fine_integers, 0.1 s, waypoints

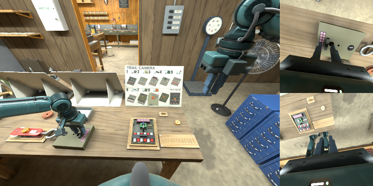R 390 -239 1204, 0 1 -100, -3 -100 -1, 17. L 404 312 928, 1 1 -100, 7 100 1, 28. Base. Head 0 37. Camera 116 0 1399, 80 0 -61, 0 -100 0
38981,-23885,120352,-31353,428,17,1724,40401,31214,92778,1072,31294,162,2800,0,0,0,14,6502

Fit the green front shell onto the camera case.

38962,-23833,120308,-31354,426,17,1724,40453,31197,90983,987,31292,166,2800,-2,-4,1,36,6488
